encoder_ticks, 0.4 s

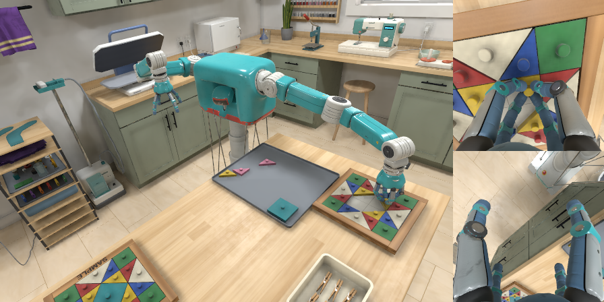R joints 95 28 -52 88 97 -112 -8, 418 -40 276, 0 0 -100, 0 100 0, 126, tips 0 -73 123, 72 0 123, 0 72 123, -72 0 123. L joints -3 81 13 32 -105 85 62, 161 869 36, -1 7 -100, -53 85 6, 12, tips 0 13 123, 12 0 123, 0 -12 123, -13 0 123. Torso joints 491. Base. Camera 1013 979 766, -56 -61 -56, -69 72 -10
3128,2370,1455,3055,3155,777,1958,126,0,-73,123,72,0,123,0,72,123,-72,0,123,2009,2974,2198,2416,859,3009,2759,12,0,13,123,12,0,123,0,-12,123,-13,0,123,491,0,0,2048

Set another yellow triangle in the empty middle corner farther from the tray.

3128,2371,1455,3055,3155,777,1958,126,0,-73,123,72,0,123,0,72,123,-72,0,123,1984,2991,2213,2440,874,3025,2770,19,0,17,123,17,0,123,0,-17,123,-17,0,123,491,0,0,2048
